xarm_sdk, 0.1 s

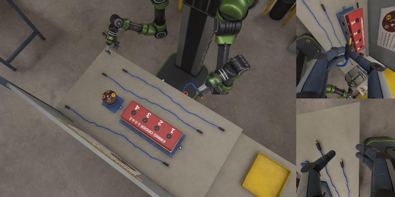R 399 -422 931, 20 -1 -98, -98 1 -20, 50, tips 0 -34 145, 12 33 146, -12 33 147. L 452 296 1226, 41 -27 -87, 78 -39 49, 8, tips 0 18 143, 12 -8 146, -12 -7 146. Base. Camera 901 351 2313, -23 -23 -95, -57 82 -6
right.set_servo_cartesian([399.2, -421.9, 931.2, -168.6, -0.6, -90.6])
right.set_gripper_position(336)
right.move_thumb(0.0, -34.2, 145.3)
right.move_index(11.5, 32.9, 146.4)
right.move_middle(-11.5, 32.7, 146.8)
left.set_servo_cartesian([452.5, 295.9, 1226.2, 150.4, 2.7, 61.6])
left.set_gripper_position(54)
left.move_thumb(0.0, 17.9, 143.3)
left.move_index(11.5, -7.5, 145.9)
left.move_middle(-11.5, -6.8, 145.8)
base.move(0.0, 0.0, 0.0)

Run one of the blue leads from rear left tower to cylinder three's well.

right.set_servo_cartesian([412.7, -411.5, 942.4, -166.2, -0.6, -89.9])
right.set_gripper_position(337)
right.move_thumb(0.0, -34.0, 145.1)
right.move_index(11.5, 32.6, 146.4)
right.move_middle(-11.5, 33.2, 146.5)
left.set_servo_cartesian([472.8, 290.6, 1301.5, 144.9, -10.1, 60.0])
left.set_gripper_position(1)
left.move_thumb(0.0, -11.7, 127.5)
left.move_index(11.5, 16.8, 132.5)
left.move_middle(-11.5, 16.7, 132.3)
base.move(-0.1, 0.1, 0.0)
